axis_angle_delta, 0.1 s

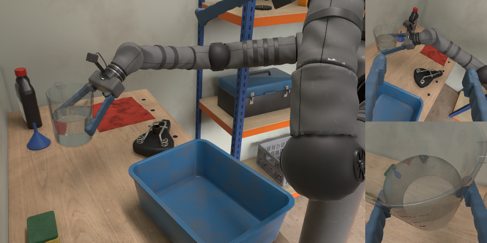R 790 105 202, 49 70 -52, 85 -52 10, 114. L 404 161 520, 72 -53 -45, -54 -83 12, 124. Camera 419 888 642, 8 -88 -48, -100 -9 0

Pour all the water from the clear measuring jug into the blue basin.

right position: -4.1 4.1 0.8; rotation: -0.07 -0.18 0.98 11.2; gripper: 10.4
left position: 0.0 0.0 0.0
